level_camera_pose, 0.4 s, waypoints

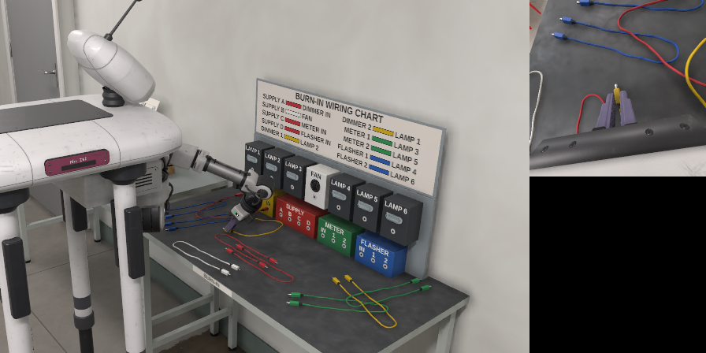R -88 901 1876, -50 81 30, 52 0 85, 10. Camera 922, 1 35 94, 100 -4 0
R478725719450581530552500585010

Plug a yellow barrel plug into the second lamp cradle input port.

R477707725465581547580500560000
